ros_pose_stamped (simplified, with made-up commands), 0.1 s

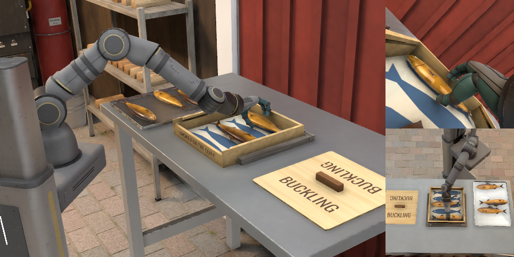R 373 -546 896, 38 -32 -87, 65 -58 49, 47, tips 13 8 104, 18 68 105, 4 68 105. Base. Camera -1083 -807 1525, 87 29 -41, 29 -96 -5
pose: {position: {x: 0.3727, y: -0.5459, z: 0.8959}, orientation: {x: 0.881, y: 0.397, z: 0.112, w: 0.230}}
gripper: {position: 0.0473}
thumb: {thumb_x: 0.0129, thumb_y: 0.0083, thumb_z: 0.1045}
index: {index_x: 0.0182, index_y: 0.0681, index_z: 0.1052}
middle: {middle_x: 0.0036, middle_y: 0.0684, middle_z: 0.1052}
base: {forward: 0.0000, left: 0.0000, turn_left: 0.000}

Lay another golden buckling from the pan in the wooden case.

pose: {position: {x: 0.3701, y: -0.5448, z: 0.9275}, orientation: {x: 0.882, y: 0.397, z: 0.110, w: 0.226}}
gripper: {position: 0.0472}
thumb: {thumb_x: 0.0129, thumb_y: 0.0094, thumb_z: 0.1045}
index: {index_x: 0.0182, index_y: 0.0687, index_z: 0.1052}
middle: {middle_x: 0.0037, middle_y: 0.0690, middle_z: 0.1053}
base: {forward: 0.0000, left: 0.0001, turn_left: 0.000}
